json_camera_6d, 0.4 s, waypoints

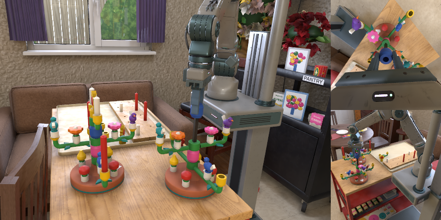R 93 -6 759, -4 95 32, -36 28 -89, 35. Base. Camera 493, 4 -95 -32
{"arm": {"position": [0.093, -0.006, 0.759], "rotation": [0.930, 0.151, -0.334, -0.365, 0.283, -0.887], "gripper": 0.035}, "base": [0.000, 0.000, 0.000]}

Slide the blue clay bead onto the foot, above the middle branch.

{"arm": {"position": [0.093, -0.003, 0.761], "rotation": [0.930, 0.151, -0.334, -0.365, 0.284, -0.887], "gripper": 0.025}, "base": [0.000, 0.000, 0.000]}
